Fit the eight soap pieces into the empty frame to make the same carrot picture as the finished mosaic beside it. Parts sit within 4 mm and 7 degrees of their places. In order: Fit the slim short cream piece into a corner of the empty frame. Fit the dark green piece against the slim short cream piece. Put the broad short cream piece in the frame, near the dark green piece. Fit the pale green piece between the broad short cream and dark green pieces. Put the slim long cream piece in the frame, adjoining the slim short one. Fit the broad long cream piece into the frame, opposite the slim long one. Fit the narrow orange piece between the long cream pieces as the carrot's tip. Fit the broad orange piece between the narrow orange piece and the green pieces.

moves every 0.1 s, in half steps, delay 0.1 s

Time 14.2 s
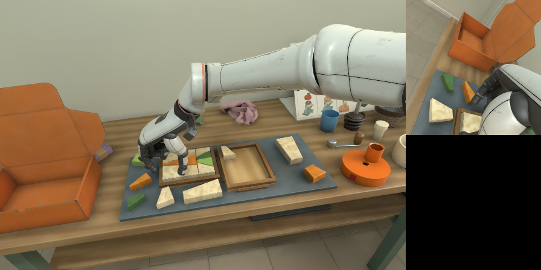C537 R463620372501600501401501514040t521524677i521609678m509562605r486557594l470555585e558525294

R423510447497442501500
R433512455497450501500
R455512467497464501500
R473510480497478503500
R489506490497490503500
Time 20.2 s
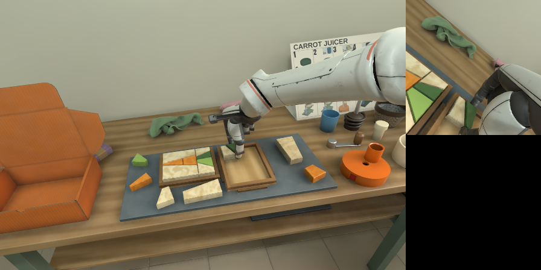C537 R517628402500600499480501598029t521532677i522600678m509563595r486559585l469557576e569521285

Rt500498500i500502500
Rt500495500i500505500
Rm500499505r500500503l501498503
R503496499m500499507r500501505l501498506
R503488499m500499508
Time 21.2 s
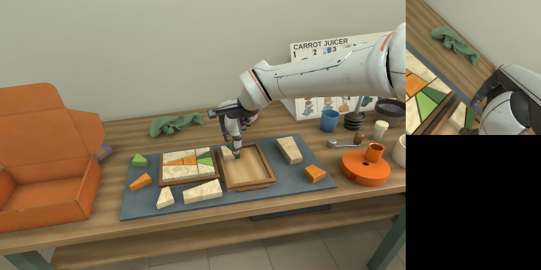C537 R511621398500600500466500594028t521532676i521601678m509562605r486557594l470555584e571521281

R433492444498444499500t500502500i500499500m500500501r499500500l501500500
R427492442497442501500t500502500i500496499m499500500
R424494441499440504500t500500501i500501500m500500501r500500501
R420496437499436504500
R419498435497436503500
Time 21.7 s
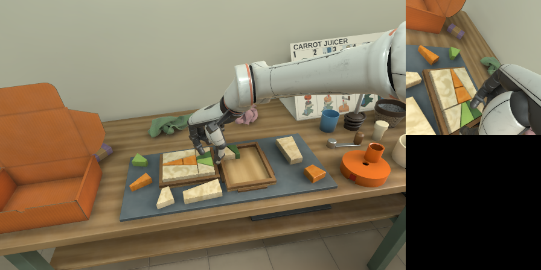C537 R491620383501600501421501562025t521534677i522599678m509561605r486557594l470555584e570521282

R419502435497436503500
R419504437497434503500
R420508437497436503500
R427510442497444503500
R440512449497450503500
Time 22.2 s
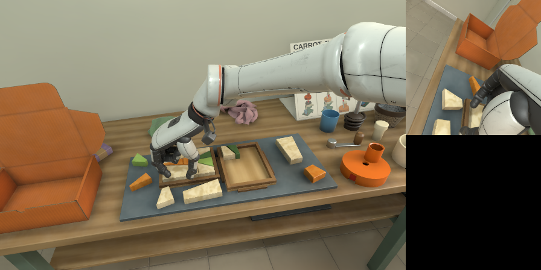C537 R472621368501600501401501513025t521534677i522599678m509561605r486557594l470555584e564522288

R458512464497464503500
R474512478497480501500
R489506490497490501500
hold
hold
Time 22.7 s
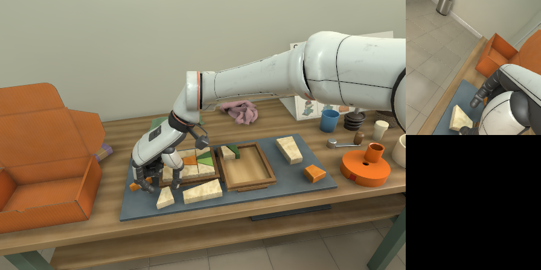C537 R463624361501600500401501489025t521534677i522599678m509561605r486557594l470555584e557525294

hold
R504514499
R506530500500502500500
R504534499
R503526499t500504500i500498500
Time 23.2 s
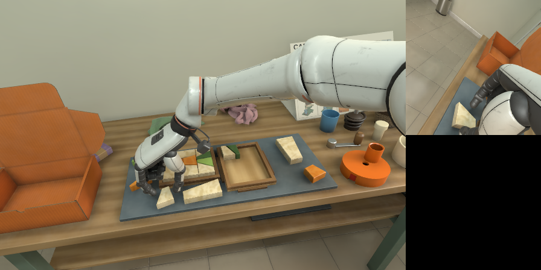C537 R463629361501600499401500490025t521534677i522599678m509561605r486557594l470555584e557525295

R503518499t500506500i500496500
R503510499t500506500
Rt500505500i500496500
Rt500505500i500496500
Rt499500500i499496500
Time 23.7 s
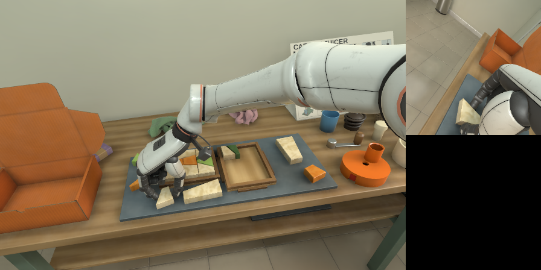C537 R464631361500600499401500490017t522540677i522595678m509561605r486557594l470555584e556526296

Rt500502499i500498499
Rt500506498i500495498m500500498r500501497l500501498
Rt501511497i501492498m500499495r500500496l501500496
Rr500500496l501501496
R503488499t501507498i501493499m500500495r500500496l501501496
R504476501i501494499m500500495r500500496l501501496
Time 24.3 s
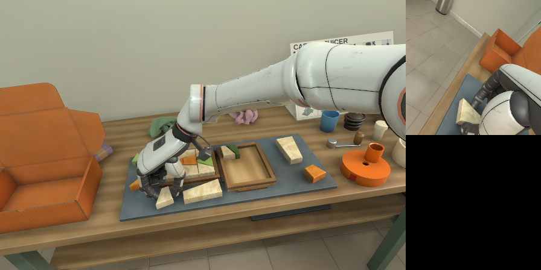C537 R464631361501600499401500490014t522542676i522594678m509561600r486557590l470556580e556526296

R514456507t500505499r500500496
R530444517500502500500i500495499m500500496r500501496l500501497
R554452532500506500500t500504499m500500496r499501496l500501497
R574474543500508500500m500501497
R590488556500510500500m500502498r499502498l500501498
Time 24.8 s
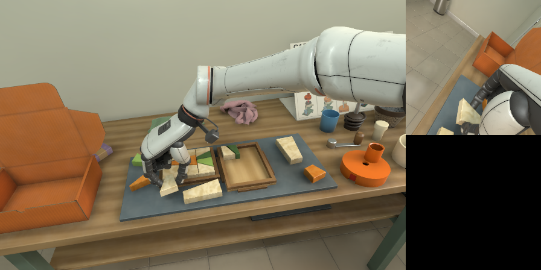C537 R472621366500600500400500492015t521542676i521594678m509561594r486558583l470558575e562524293

R599490561500512500500l500501500
R605492563499512497500i501496499
R605492563499510497500
R605494563501510498500l501499500
R605498563501510498500m500500501
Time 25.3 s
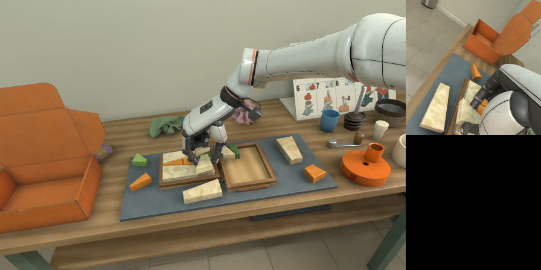C537 R496618381499600500400499502016t521542676i522594678m509563592r486559582l469559575e567523294

R605504563499512497500
R603506562499512496500
R594506557501510496500
R581508548501508498500
R556510533501506498500
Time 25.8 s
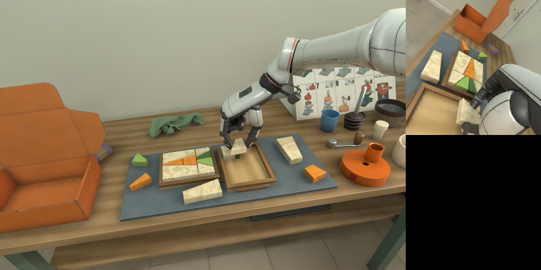C537 R523619398499600500401499512016t521542676i522595678m509563593r486559582l470558575e571525301

R535510521
R518506509
hold
R501498498
hold
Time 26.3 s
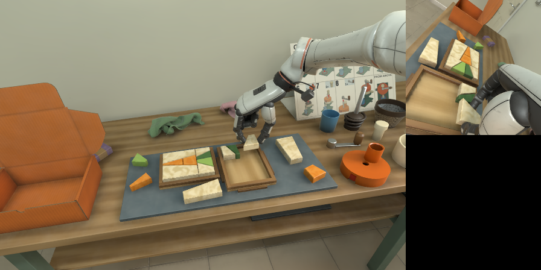C537 R531621403500600500401500514016t521542676i522595678m509563593r486559582l470558575e573527305

hold
hold
R503504499500502500500
R507508498
R507514498500502500500
R503514499
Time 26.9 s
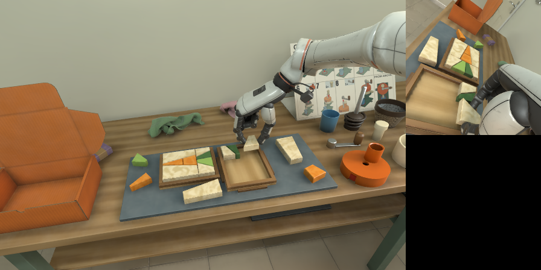C537 R532622404500600500401500515016t521542676i522595678m509563593r486559582l470558575e573527305

R501516498
R501514498
R503512499
R503508499t500503500i500496499r500500501l500500501
R504506501t500501500i500499500r500500501l500500501
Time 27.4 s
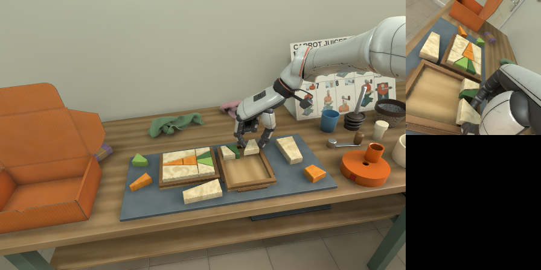C537 R532627404500600500401500516016t521542676i522595678m509563593r486559582l470558575e573527307

R505502504t500499500i500501500r500500499l501500500
Ri500502500r500500499l500500499
Rt500498500i500502500
Rt500495500i500503500m500500501r500500501l500500501
Rt500494500m500500503r500498504l501498504
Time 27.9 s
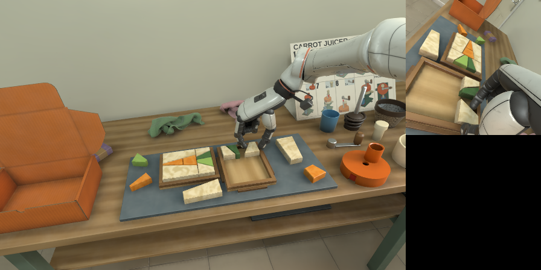C537 R533628405500600500401500516019t521540676i522597678m509563593r486559582l469558574e573528308

Rt500495500m499499508r500496505l501497505
R501494498t500497500i500501500m499500508r500497505l501497505
R501486498m500500503r500500503l501498504
R495476496t500495500i499504500m500500503r500500503l501500502
R481466495t500490500i499509500m500500503r500500503l501500502
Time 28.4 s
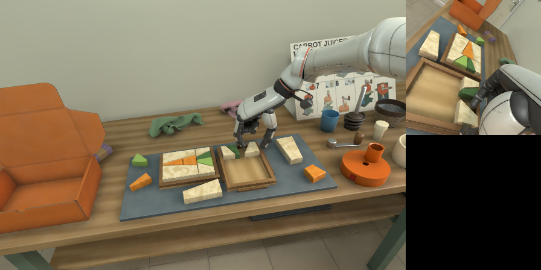C537 R532627405500600500401500516026t521534676i522600678m509562601r486556589l470554581e573527307

R455466496500502500500r500500503l501501502
R427476495500504500500m500500503
R404486495500506500500r500501502l500501502
R388492494502506501500r500501502
R380492491501506503500
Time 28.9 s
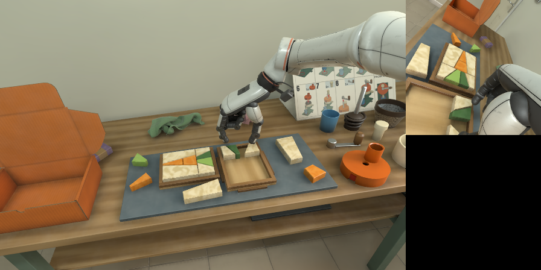C537 R517620404501600499402501519040t521524676i521609678m509562605r486556592l470555584e569527306

R378492490501508503500
R377496492501508503500
R377498494503506503500
R377498494503506503500
R377500492503508503500
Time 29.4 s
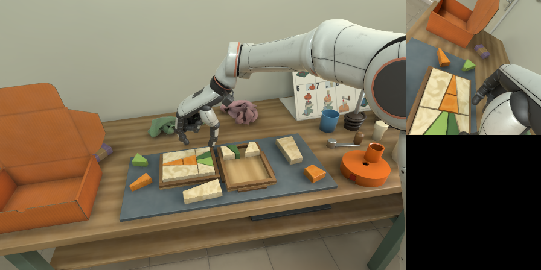C537 R484620402501600499403502525040t521524676i521609678m509562605r486557594l470555585e559530308

R377502492503508503500
R376506491501506503500
R384508492501506503500
R396508494503506503500
R417508496502504505500
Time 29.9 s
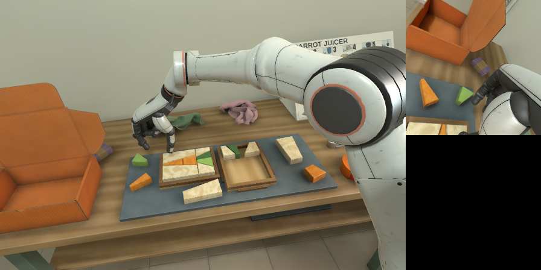C537 R448622401502600499405502531040t521524676i521609678m509562605r486557594l470555585e541539315

R446508497502504505500
R471508498
hold
hold
R503498499
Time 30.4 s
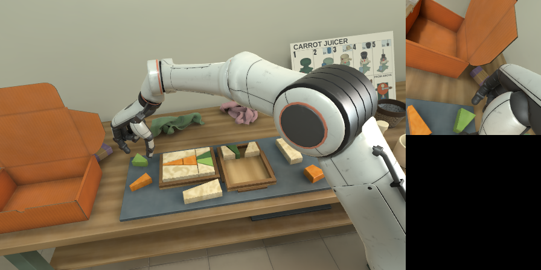C537 R437624400500600500406500533040t521524676i521609678m509562605r486557594l470555585e537542316

hold
R501506498
R501520498
R501532496
R503532497
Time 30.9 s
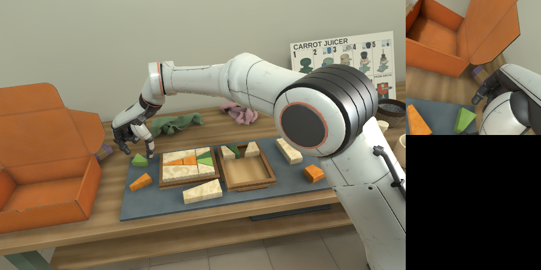C537 R437626400500600500406500533040t521524676i521609678m509562605r486557594l470555585e537542317

R503522497t500506500i500495500
R503512499
R501506498i500495500
R501502498t500504500i500495500
Rt500504500i500495500
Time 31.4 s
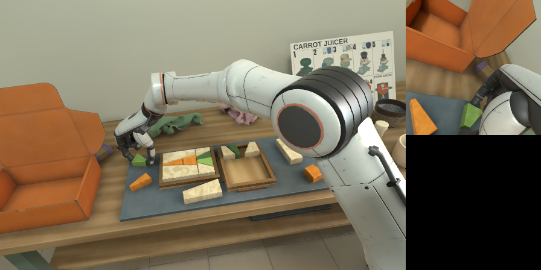C537 R437632400500600500406500533033t521529676i521605678m509562605r486557594l470555585e537543317

Ri500495500
Rt500504500i500494500
Rt500501500i500498500
Rt501505499i501494499m500500498r500500498l500500498
Rt501509498i501490497m500499495r500500496l501500496
Rt501510498i501490498r500500496l501501496
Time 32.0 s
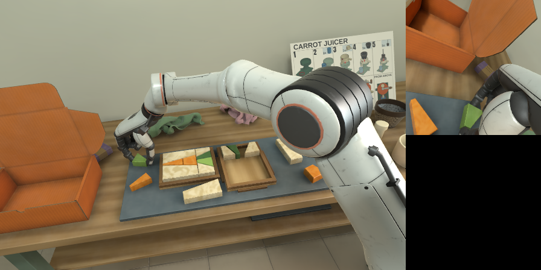C537 R437632400500600500406500533027t521533676i522599678m509562603r486557592l470555583e536543317

R503490499t501509499m500500495r500500496l501501496
R503478499500502500500t501507499i501493499m500500495r500500496l501501496
R513460498500506500500t500506499r500500496
R530448498500512500500i501494499m500500496r500501496l500501497
R558456499500522500500m500500496r500501496l500501497
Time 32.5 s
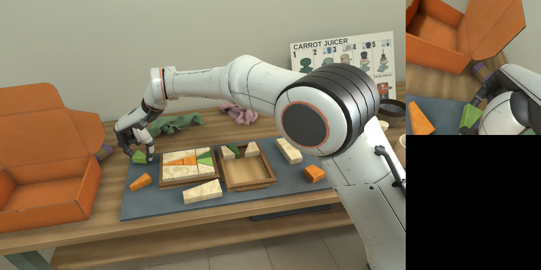C537 R439627400500600500407500536026t522533677i522599678m509561596r486557586l470557577e538542316

R578470501500530500500t500505499i500495499m500501497
R597482503501538498500m500502498r499502498l500501499
R607482502501544498500
R614484503499546497500
R614486503499544497500m500500501r500501501
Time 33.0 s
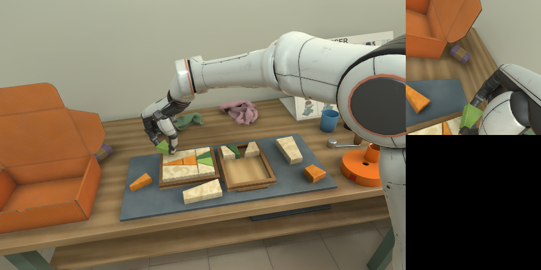C537 R463620401499600500424499565028t521532676i521599678m509563592r486559582l469558575e551530304

R614492503501544498500r500500501l501499501
R612494502501544498500
R614498503499546496500m500499501
R613500504499546496500
R613502504499544496500
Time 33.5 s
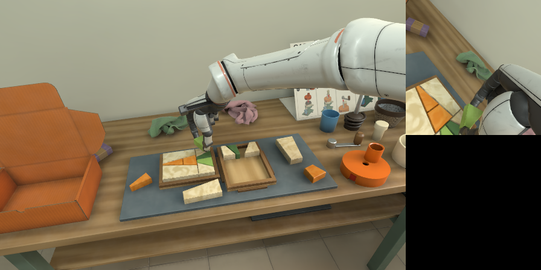C537 R493618402498600500458499591027t521532676i521599678m509563594r486559584l470558576e564523291

R611504504499544496500
R603506503499542496500
R590506503499536496500
R568508501499526496500
R542508500501516496500
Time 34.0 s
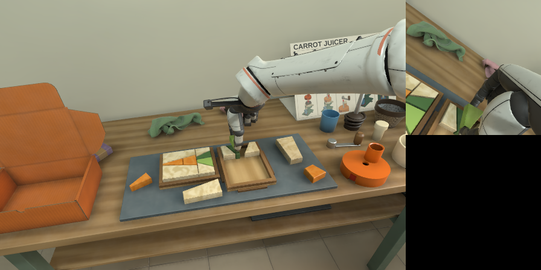C537 R521620403499600500495500600027t521532676i521599678m509562594r486559584l470558576e571521282

R519508500499508497500
R506502500
hold
R501498498501500498500
hold
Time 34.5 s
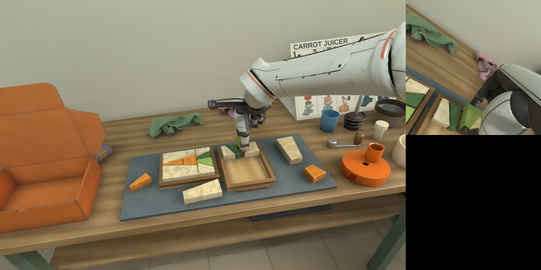C537 R523621403500600499499501600027t521532676i521599678m509562594r486559584l470558576e571521282

hold
R500504500
R500512500500498500500
R501516498
R503516499
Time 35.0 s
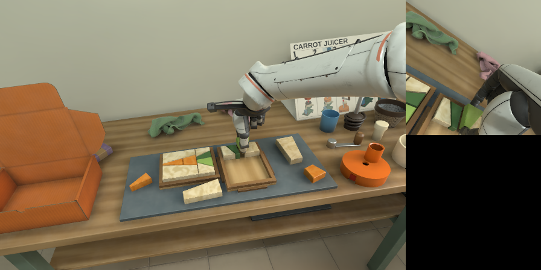C537 R523623403500600499498501600027t521532676i521599678m509562594r486559584l470558576e570521283

R503514499
R503514499
R501512498
R501510498t500504500i501497500
R500506500t500501500i500499500
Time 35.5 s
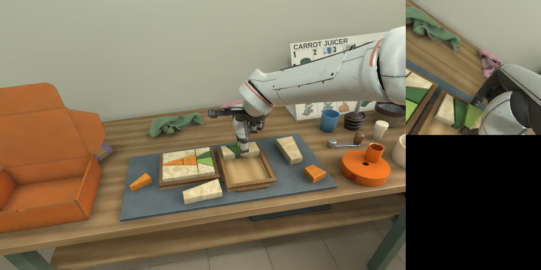C537 R523627403500600499498501600027t521532676i521599678m509562594r486559584l470558576e570521284

Rt500499500i500501500
Ri500501500
Rt500498500i500502500
Rt500497500i500502500
Rt500495500i500506500m500500502r500499502l500499502
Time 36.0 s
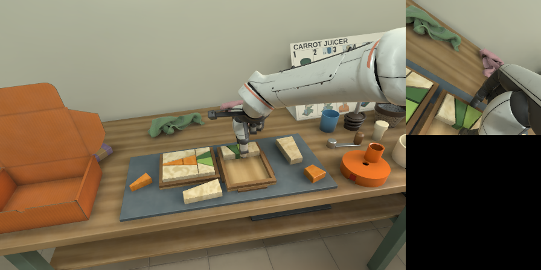C537 R523628403500600499498501600030t521531677i521601678m509562594r486559584l470558576e569521285

Rm500499507r500499506l501498504
Rm500500508r500499506l501497504
R503490499m500500508r500499506l501498504
R499480497t500504500i500496500m500500506r500499505l500500505
R492468487500498500500t500504500i500497500m500500503
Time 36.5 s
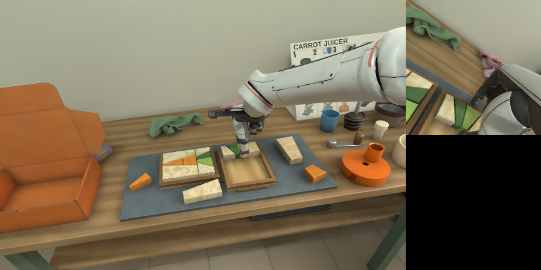C537 R522626403500600500498500600036t521527677i521606678m509562604r486557592l470554582e570521284

R480464472500494500500t501507499i501493499m500500499r500501500l500501501
R463470450502488501500t501500500i500499500m499500500r500500501l500500501
R444482431500482500500t500503499i500495499m499500500r499500500l501500500
R430490416500480500500t499500500i499500500m500500501r500500501l501500501
R427494408497478501500t500502500i500497500
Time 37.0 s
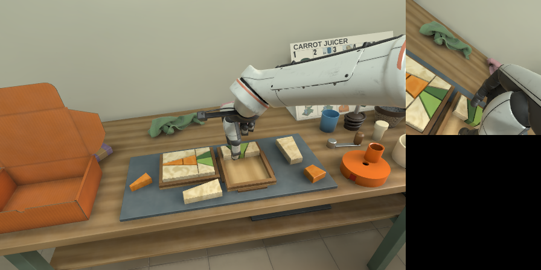C537 R513620391501600501488499599028t522532676i522601678m509561605r486557593l470555584e573520277

R424498405497476501500t500506499i500494499m500500497r500501497l500501497
R424502405497476501500t500499500i500500501m500500501r500500501l500500501
R430510416497480501500t500498501i500502501r500500501l500500501
R440514425497482503500
R458516447497486503500i500501500
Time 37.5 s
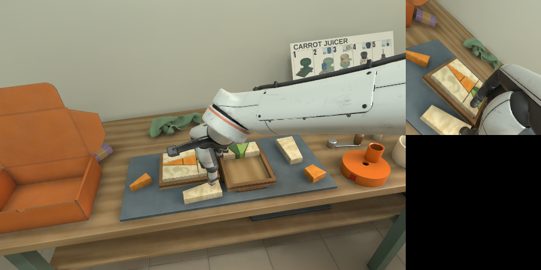C537 R493621368501600501469499595028t521532676i522601679m509561605r486557594l470555585e578520270

R475516468497492501500
R490510486497496501500
hold
hold
hold
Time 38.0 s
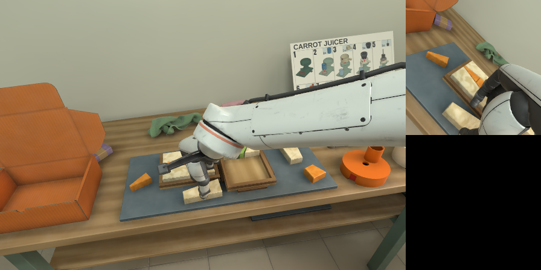C537 R488624361501600500463500593029t521532677i522602679m509561605r486557594l470555585e578520270

R500514500
R500530500
R503534499
R503526499t500504500i500496500
R502516501t500506500i500493500
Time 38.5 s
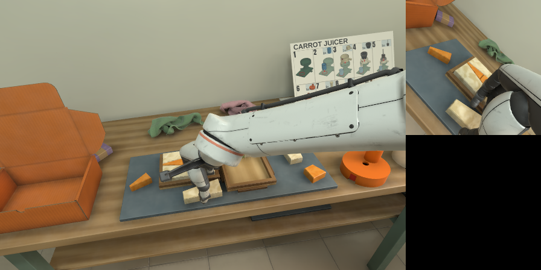C537 R488629361501600500463500593029t521532677i522602679m509561605r486557594l470555585e576520272

R502510501t500506500
R502506501t500505500i500493500
Rt500505500i500499499
Rt500500499i500497499
Rt500504499i500494499m500500499r500500499l500500499
Rt500507498i500489498m500500496r500500496l501500496
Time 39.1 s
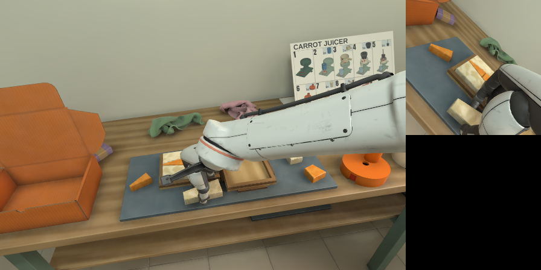C537 R488632362500600500463500593019t522539677i522596678m509561606r486557594l470555585e575520273

Rt501512497i501487497m500499495
R503496499t501514497i501487497m500500495r500500496l501501496
R503488499t501517496i502484496m500500495r500500496l501501496
R503478499500502500500m500500495r500500496
R505462504500508500500t502518496i503483495m500500496r500501496l501501497
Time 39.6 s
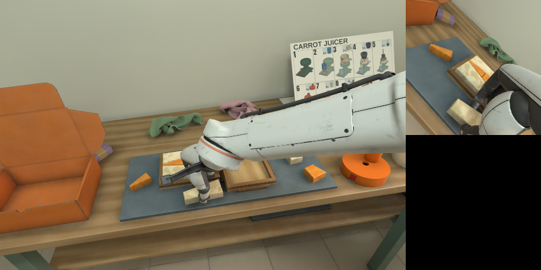C537 R488631362500600500463500593017t521539676i521593678m509561599r486557589l470556580e575520272

R510452508500516500500m500500496r499501496l500501497
R518458515500530500500m500500496r499501496l500501497
R525474520500544500500m500500496r499501496l500501497
R530486523498554499500m500501496r500501497l500501497
R535486527498560499500
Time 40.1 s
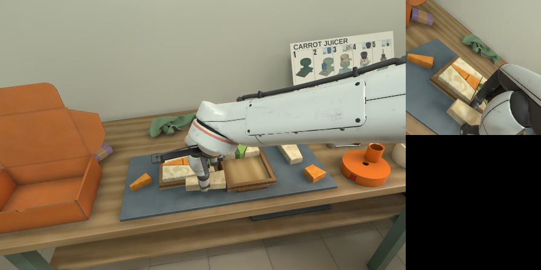C537 R491622364500600500485500599017t521539677i522592678m510561592r486558583l470558575e577520271

R537488528501560498500m500502498r500502498l500501499
R537488528501560498500
R534492529499562497500
R534496529499562497500
R534500529501562498500
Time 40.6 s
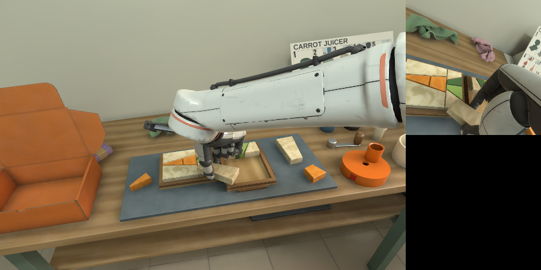C537 R500618372499600499540501592018t521539677i522592678m510564589r486560580l469559572e569521278

R537502528501562498500
R537504528499562497500
R535506527499560497500
R531508526499554497500
R528508523499548497500
